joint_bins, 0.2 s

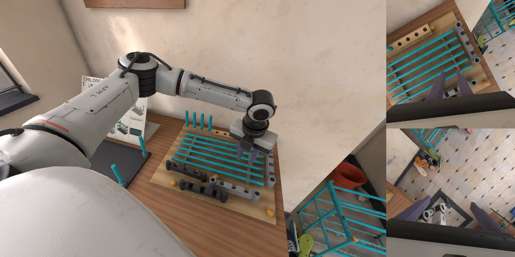R joints 29 107 -16 123 -70 93 -118, 300 -420 266, 0 0 -100, -57 -82 0, 128. L joints 95 30 -105 92 84 -73 64, 538 137 120, 19 1 -98, 2 -100 0, 34. Torso joints 391. Base. Head 40 40. Camera 135 55 570, 59 49 -64, 64 -77 0

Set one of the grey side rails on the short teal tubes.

128 128 127 128 128 127 128 255 123 92 128 78 138 126 139 68 129 128 128 128 128 128
